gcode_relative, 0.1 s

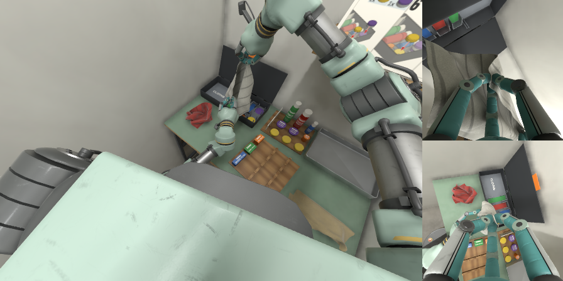R 614 109 1216, 44 32 -84, 50 -86 -7, 0, tips 0 -5 147, 9 6 149, -6 2 149. L 610 138 1003, 97 23 -4, -23 97 5, 0, tips 0 6 148, 7 -6 149, -7 -6 148. Base. Head 22 60. Camera 88 26 1525, 46 19 -87, 38 -93 0

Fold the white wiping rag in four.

T1 G91 G1 X-2.7 Y-2.8 Z0.8 A0.1 B-0.9 C0.9 S46.8
T2 G91 G1 X-2.1 Y2.0 Z1.2 A1.8 B0.7 C-1.2 S44.5
